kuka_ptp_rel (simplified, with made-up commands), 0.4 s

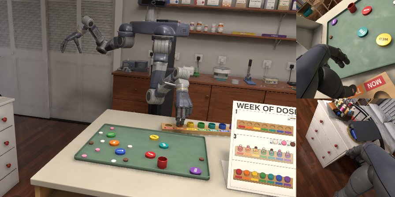R joints 80 78 -53 115 68 -100 36, 420 -370 1101, 0 0 -100, 97 -26 0, 96, tips 15 -12 123, 21 106 124, 4 106 125, -13 107 122, -28 104 102. L joints 45 11 34 115 7 -89 -19, 219 556 874, 0 0 -100, -52 -86 0, 48, tips 15 -15 124, 24 -79 126, 7 -78 125, -10 -41 66, -21 -39 59. Torso joints 576. Base. Camera 1013 1368 1290, -57 -77 -27, -81 58 7

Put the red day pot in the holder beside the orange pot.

R: PTP_REL {A1 0.04, A2 0.00, A3 0.05, A4 0.09, A5 0.04, A6 -0.04, A7 0.03}
L: PTP_REL {A1 -1.49, A2 13.57, A3 -4.03, A4 -16.34, A5 -8.85, A6 5.03, A7 3.06}
L: GRIP(48.3)
